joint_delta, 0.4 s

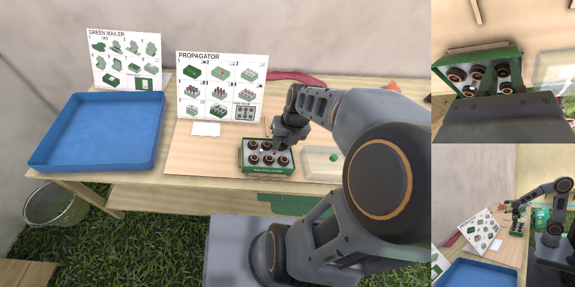R joints 5 -3 127 0 56 -7, 380 -28 66, 0 0 -100, 3 -100 0, 27. Torso joints 218. Base. Camera 13 171 553, 59 3 -81, 6 -100 0

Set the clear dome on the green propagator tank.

R500494496500510500505
